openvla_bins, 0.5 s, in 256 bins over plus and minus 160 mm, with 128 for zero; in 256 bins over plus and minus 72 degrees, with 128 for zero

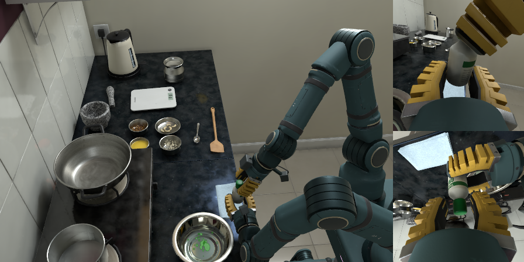R 143 166 1110, -48 65 59, 0 67 -74, 39. L 134 218 1152, -17 -66 73, 99 -13 11, 35. Camera 1073, -2 -74 -67

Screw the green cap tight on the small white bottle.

123 127 127 128 149 105 107 128 128 128 128 128 128 10
